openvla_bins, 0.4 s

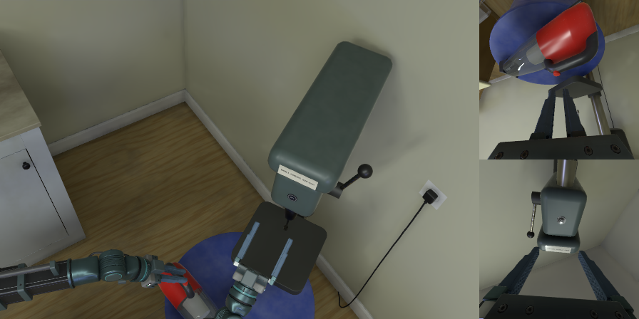R 81 187 1129, 45 -89 9, -88 -42 23, 80. L -170 343 1336, 66 29 69, -24 -79 56, 14. Camera 2189, 8 -59 -80

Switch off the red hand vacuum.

128 128 128 128 128 128 255 116 108 94 139 167 100 255
